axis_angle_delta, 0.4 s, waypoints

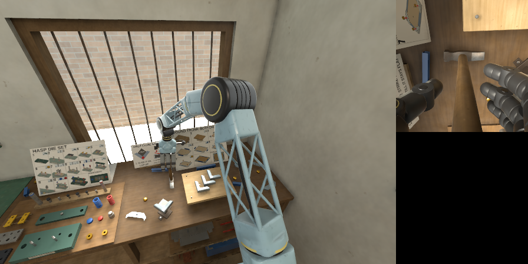R 739 219 192, -1 6 -100, -100 6 1, 55, tips 0 -40 176, 30 39 178, 0 38 178, -30 53 178. Base. Head -12 33. Camera 27 185 870, 82 -18 -55, -21 -98 0

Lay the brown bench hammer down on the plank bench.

position: -0.3 -0.1 0.2; rotation: -0.89 -0.08 0.45 4.2; gripper: 4.5; thumb: 0.0 0.3 0.0; index: 0.0 -0.5 0.0; middle: 0.0 -0.3 0.0; ring: 0.0 -0.3 0.0
base: 0.0 0.0 0.0
